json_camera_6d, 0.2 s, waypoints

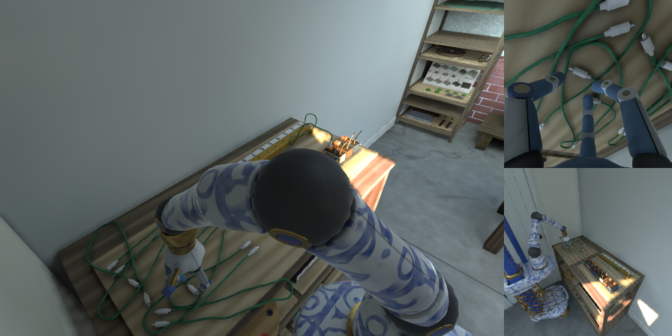R -160 275 693, -5 73 68, -77 -46 44, 36, tips 0 -47 147, 13 7 147, -13 8 147. Base. Camera 1537, -3 -78 -63
{"arm": {"position": [-0.160, 0.275, 0.693], "rotation": [-0.636, 0.500, -0.588, -0.770, -0.462, 0.440], "gripper": 0.036, "thumb": [0.000, -0.047, 0.147], "index": [0.013, 0.007, 0.147], "middle": [-0.013, 0.008, 0.147]}, "base": [0.000, 0.000, 0.000]}

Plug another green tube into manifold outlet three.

{"arm": {"position": [-0.168, 0.280, 0.697], "rotation": [-0.643, 0.491, -0.588, -0.766, -0.439, 0.470], "gripper": 0.036, "thumb": [0.000, -0.047, 0.147], "index": [0.013, 0.007, 0.147], "middle": [-0.013, 0.007, 0.147]}, "base": [0.000, 0.000, 0.000]}
